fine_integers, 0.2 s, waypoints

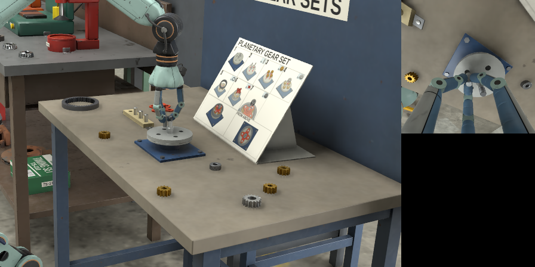R 337 -469 87, 0 -1 -100, -27 -96 1, 7, tips 0 -10 146, 10 7 146, -11 6 146. Base. Camera -891 -1692 619, 71 63 -32, 67 -74 5
33691,-46887,8701,31037,-4221,-35,699,0,-976,14622,1041,656,14614,-1072,628,14619,0,0,0

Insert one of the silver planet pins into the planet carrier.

33802,-46693,8101,31038,-4222,-35,0,0,-276,14222,41,-44,14014,-33,66,14052,0,0,0
